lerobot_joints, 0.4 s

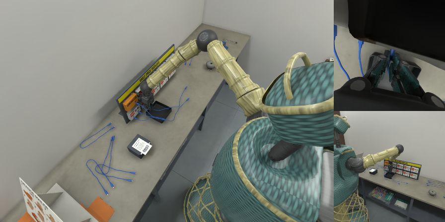R joints 111 35 36 94 -74 -48 48, 801 -275 860, 6 -1 -100, -4 -100 1, 10. Torso joints 712. Base. Camera 228 337 1912, 33 -49 -81, -86 -51 -4
{"j1.pos": 111.3, "j2.pos": 35.1, "j3.pos": 36.3, "j4.pos": 93.7, "j5.pos": -74.3, "j6.pos": -47.6, "j7.pos": 47.7, "grip.pos": 9, "t1.pos": 711.7, "forward.pos": 0.0, "left.pos": 0.0, "turn_left.pos": 0.0}

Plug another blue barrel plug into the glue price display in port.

{"j1.pos": 111.5, "j2.pos": 34.7, "j3.pos": 35.2, "j4.pos": 94.5, "j5.pos": -77.2, "j6.pos": -44.8, "j7.pos": 50.3, "grip.pos": 0, "t1.pos": 711.6, "forward.pos": 0.0, "left.pos": 0.0, "turn_left.pos": 0.0}
